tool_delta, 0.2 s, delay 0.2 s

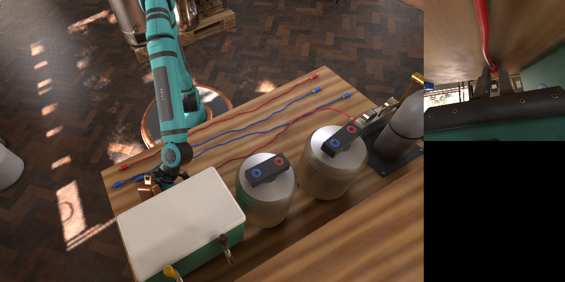R -300 875 346, -51 69 -51, 71 1 -70, 16. Camera 893, -8 82 57, 100 10 0

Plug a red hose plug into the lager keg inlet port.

R492482443493506510485
